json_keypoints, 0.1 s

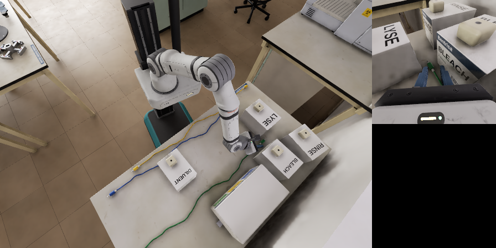R 612 314 56, 21 82 -54, 97 -25 0, 31. Base. Camera 689 -173 927, -38 19 -91, 45 89 0
{"arm": {"points": [587.0, 216.4, 120.4, 587.7, 320.6, 55.7, 636.6, 308.1, 55.9]}, "base": [0.0, 0.0, 0.000]}

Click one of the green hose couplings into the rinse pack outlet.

{"arm": {"points": [585.2, 233.8, 106.3, 584.9, 338.0, 41.6, 634.0, 326.0, 41.8]}}
